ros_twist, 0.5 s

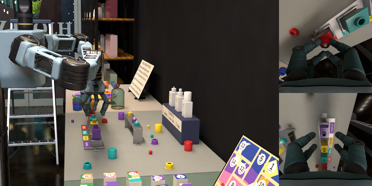R 331 -149 150, 0 0 -100, -100 -2 0, 48, tips 19 -32 131, 19 32 131, -19 32 131, -19 -32 131. L 320 121 97, -1 2 -100, -55 -84 -2, 16, tips 19 16 130, 19 -17 130, -19 -5 131, -19 5 131. Base. Camera 238 -1669 523, 18 97 -19, 98 -18 2

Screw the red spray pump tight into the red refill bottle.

right_twist: {linear: {x: 0.000, y: 0.000, z: 0.000}, angular: {x: 0.00, y: 0.00, z: 0.00}}
right_gripper: {position: 0.048}
right_thumb: {thumb_x: 0.000, thumb_y: 0.000, thumb_z: 0.000}
right_index: {index_x: 0.000, index_y: 0.000, index_z: 0.000}
right_middle: {middle_x: 0.000, middle_y: 0.000, middle_z: 0.000}
right_ring: {ring_x: 0.000, ring_y: 0.000, ring_z: 0.000}
left_twist: {linear: {x: 0.031, y: 0.009, z: -0.001}, angular: {x: -0.01, y: 0.00, z: -2.16}}
left_gripper: {position: 0.001}
left_thumb: {thumb_x: 0.000, thumb_y: 0.000, thumb_z: 0.000}
left_index: {index_x: 0.000, index_y: 0.000, index_z: 0.000}
left_middle: {middle_x: 0.000, middle_y: 0.000, middle_z: 0.000}
left_ring: {ring_x: 0.000, ring_y: 0.000, ring_z: 0.000}
cmd_vel: {linear: {x: 0.000, y: 0.000}, angular: {z: 0.000}}
